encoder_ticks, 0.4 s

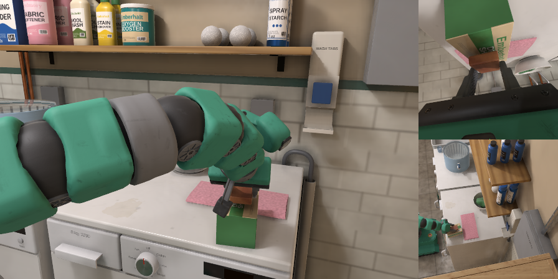R joints 18 2 26 16 -19 22 -50, 499 -372 102, 73 9 -68, -13 99 -1, 44. Torso joints 11. Camera -92 -495 374, 91 31 -27, 33 -95 2
2249,2075,2349,2234,1837,2294,1474,44,11

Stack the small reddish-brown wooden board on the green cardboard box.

2257,2075,2353,2240,1832,2288,1471,36,11
